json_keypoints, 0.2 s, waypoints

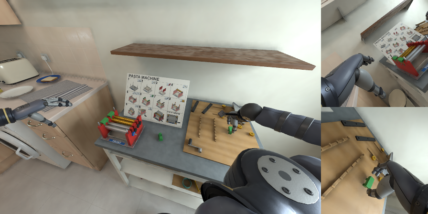R 246 -629 60, -16 -13 -98, 68 -73 -1, 49, tips 15 14 125, 24 78 126, 7 79 125, -10 40 65, -22 40 60. L 703 140 194, 19 -54 -82, -27 78 -57, 96, tips 15 12 123, 21 -106 124, 4 -106 125, -13 -107 122, -28 -104 102. Base. Head -33 39. Camera 122 -47 547, 65 -43 -63, -55 -84 0
{"right": {"points": [265.3, -613.2, 177.6, 222.1, -604.0, 60.7, 269.4, -654.6, 59.8], "thumb": [15.0, 14.2, 124.9], "index": [23.8, 78.2, 125.7], "middle": [6.6, 78.8, 125.3], "ring": [-9.7, 39.5, 65.4], "little": [-21.6, 39.5, 59.5]}, "left": {"points": [680.2, 204.9, 292.2, 686.9, 185.3, 160.5, 718.5, 95.3, 226.6], "thumb": [15.1, 12.0, 123.1], "index": [21.1, -105.7, 124.2], "middle": [4.0, -106.2, 125.3], "ring": [-12.5, -106.9, 121.5], "little": [-28.1, -104.4, 102.2]}, "base": [0.0, 0.0, 0.000], "head": [-0.582, 0.677]}

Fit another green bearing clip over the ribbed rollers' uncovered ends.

{"right": {"points": [259.6, -613.0, 181.0, 220.6, -610.6, 63.3, 269.9, -649.0, 62.7], "thumb": [14.9, 19.2, 124.9], "index": [23.8, 73.2, 125.7], "middle": [6.6, 74.8, 125.3], "ring": [-9.7, 40.3, 65.6], "little": [-21.4, 39.5, 59.6]}, "left": {"points": [679.8, 204.9, 292.6, 686.4, 185.4, 161.0, 718.0, 95.4, 227.0]}, "base": [-0.1, 0.0, 0.000], "head": [-0.580, 0.677]}
